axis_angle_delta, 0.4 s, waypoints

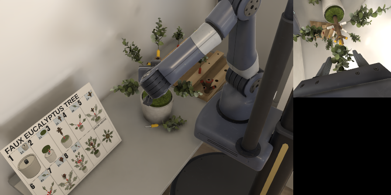R 309 215 403, 49 -73 -47, 82 57 -2, 68. Base. Camera -218 965 1173, 43 -56 -71, -80 -60 -1

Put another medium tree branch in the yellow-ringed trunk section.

position: 0.1 -0.2 -0.4; gripper: 5.9
base: 0.0 0.0 0.0
